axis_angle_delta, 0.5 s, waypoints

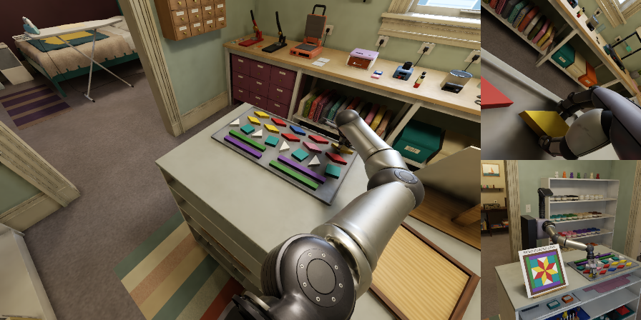R 134 -769 24, 0 0 -100, -37 -93 0, 30, tips 13 18 105, 20 60 105, 5 60 105, -8 34 52. Base. Head -50 47. Camera 100 -65 555, 44 -52 -73, -77 -64 0

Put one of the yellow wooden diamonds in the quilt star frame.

position: 0.9 8.3 4.4; rotation: -0.02 0.02 -1.00 10.3; gripper: 1.5; thumb: 0.1 1.4 -0.3; index: -0.1 -0.8 -0.2; middle: -0.1 -0.8 -0.2; ring: 0.0 0.0 -0.3
